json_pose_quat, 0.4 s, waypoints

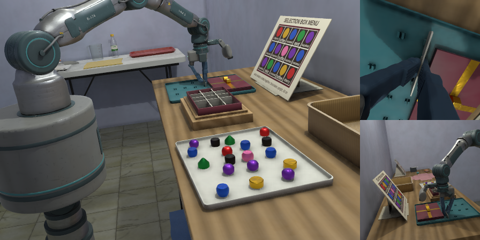R 727 229 16, 1 0 -100, 94 -34 1, 2. Base. Camera -7 -1086 376, 39 86 -33, 89 -44 -11
{"arm": {"position": [0.727, 0.229, 0.016], "rotation": [0.002, 0.820, 0.573, 0.003], "gripper": 0.002}, "base": [0.000, 0.000, 0.000]}

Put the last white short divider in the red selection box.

{"arm": {"position": [0.726, 0.228, 0.048], "rotation": [0.000, 0.820, 0.573, 0.003], "gripper": 0.000}}
